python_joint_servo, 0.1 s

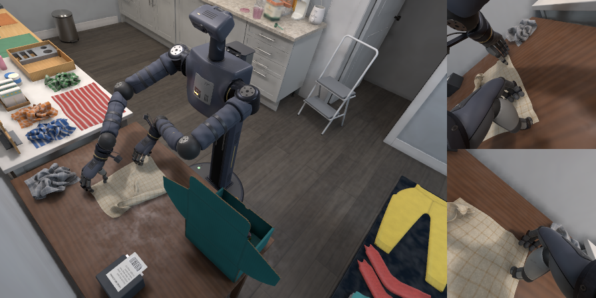R joints 62 22 -78 71 36 -55 56, 670 -80 15, 1 5 -100, 100 7 1, 52, tips 15 13 125, 21 79 125, 4 81 125, -12 80 122, -27 81 109. L joints 74 1 -112 103 32 -84 116, 420 -97 15, 1 -6 -100, -100 0 -1, 50, tips 15 -14 125, 21 -79 125, 4 -80 125, -13 -80 121, -28 -82 110. Torso joints 705. Base. Camera 868 768 1057, -55 -44 -71, -70 71 11
right.servo_j([1.077, 0.376, -1.367, 1.232, 0.636, -0.961, 0.974])
right.gripper.move(0.052)
right.move_thumb(0.015, 0.013, 0.125)
right.move_index(0.021, 0.079, 0.125)
right.move_middle(0.004, 0.081, 0.125)
right.move_ring(-0.012, 0.080, 0.122)
right.move_little(-0.027, 0.081, 0.109)
left.servo_j([1.295, 0.023, -1.955, 1.790, 0.565, -1.469, 2.032])
left.gripper.move(0.050)
left.move_thumb(0.015, -0.014, 0.125)
left.move_index(0.021, -0.079, 0.125)
left.move_middle(0.004, -0.080, 0.125)
left.move_ring(-0.013, -0.080, 0.121)
left.move_little(-0.028, -0.082, 0.110)
torso.move(0.705)
base.move(0.000, 0.000, 0.000)

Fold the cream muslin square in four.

right.servo_j([1.070, 0.380, -1.369, 1.239, 0.635, -0.964, 0.978])
right.gripper.move(0.045)
right.move_thumb(0.015, 0.017, 0.125)
right.move_index(0.021, 0.074, 0.125)
right.move_middle(0.004, 0.076, 0.125)
right.move_ring(-0.012, 0.075, 0.122)
right.move_little(-0.027, 0.077, 0.109)
left.servo_j([1.293, 0.029, -1.953, 1.777, 0.573, -1.450, 2.020])
left.gripper.move(0.043)
left.move_thumb(0.015, -0.018, 0.125)
left.move_index(0.021, -0.074, 0.125)
left.move_middle(0.004, -0.075, 0.125)
left.move_ring(-0.013, -0.075, 0.121)
left.move_little(-0.028, -0.078, 0.110)
